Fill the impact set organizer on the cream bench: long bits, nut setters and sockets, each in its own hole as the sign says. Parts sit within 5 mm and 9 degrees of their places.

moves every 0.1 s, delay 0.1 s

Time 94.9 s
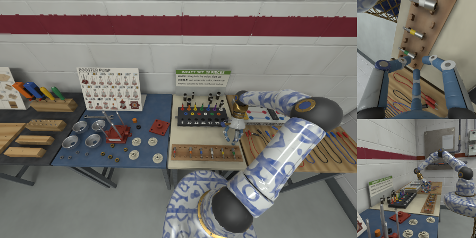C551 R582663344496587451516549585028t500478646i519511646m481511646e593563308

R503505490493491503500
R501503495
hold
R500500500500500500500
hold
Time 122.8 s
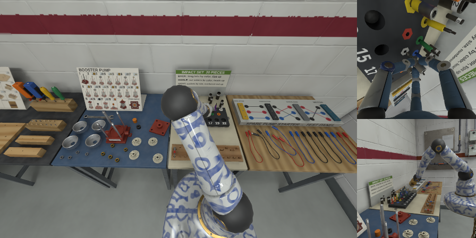C551 R552659404531567567527426562013t500487645i513506646m485506646e504557314

hold
R500501500498500501500
R501501501497500502500
R501501501
R500502500499500500500
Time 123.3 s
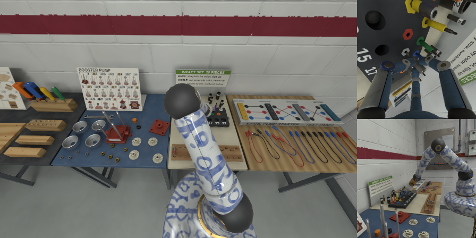C551 R552660404530569566528428563013t500487645i513506646m485506646e506556315

R499504499499500500500
R500505500
R501503500
hold
hold
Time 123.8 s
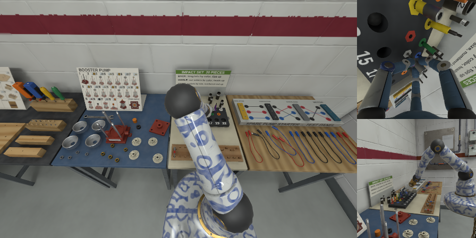C551 R552662404530570565528429564013t500487645i513506646m485506646e506557316

R500500500
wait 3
R500504500
R500508500
R500509500
R500508499
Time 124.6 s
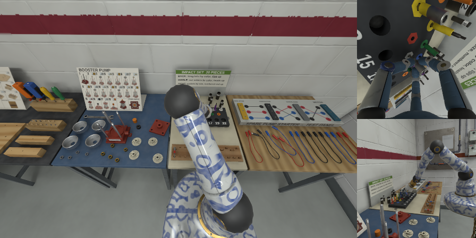C551 R552665404530570565528428564013t500487645i513506646m485506646e505559317

R500505499t500498500i497500499m504500498
R500502500t500495501i501503500m500502500
Rt500493501i504504500m497504500
R500500500t500494501i504504500
Ri503503500m497503500
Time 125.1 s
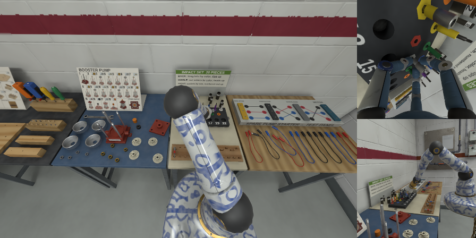C551 R552666404530570565528428564020t500482646i516508646m484509646e505560318

Rm499501500
R500498499
R498490495
R496482490498500501500
R495482483492498502500
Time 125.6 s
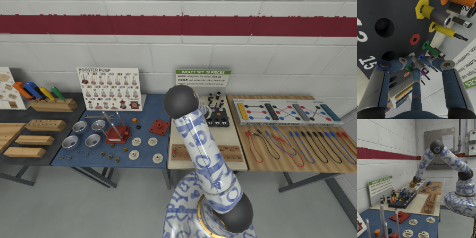C551 R551662402529571564529429565025t500480646i518510646m482510646e506556315

R495487479485497503500t500502500i499499500m502499500
R495492476482496504500t500502499i498498499m503498499
R495495474482496504500t500504499i495497498m505497498
R495497474481496504500t500499500i500501500m500501500
R494498474481496504500t500502499i497499499m503499499
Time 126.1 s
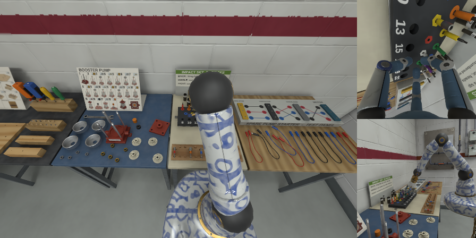C551 R548659390522587545528451582019t500482646i515509645m485508645e521544309

R494499474481496505500t500499501i501501501m498501501
R494500474481496505500t500501500i499499500m501499500
R494500474481496505500t500502499i498498499m503498499
R494501474481496505500t500503499i497498499
R495502474481496505500t500499501i501501501m498501501
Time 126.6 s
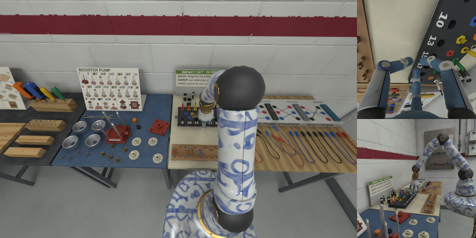C551 R545659374512598514524483596016t500483645i514508645m487508645e534540307

R495503474481496505500
R494503474481496504500
R494503474481496504500
R494504474481496505500
R495505474481496505500
